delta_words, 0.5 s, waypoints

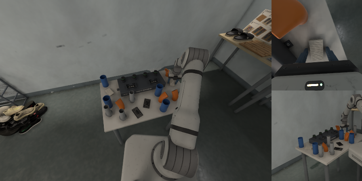R 350 740 677, 0 100 -1, 99 0 -14, 61. Base. Camera 753, 0 79 62, 100 0 0

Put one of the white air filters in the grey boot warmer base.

R right 0 tipaway 0 close 28 B500500500
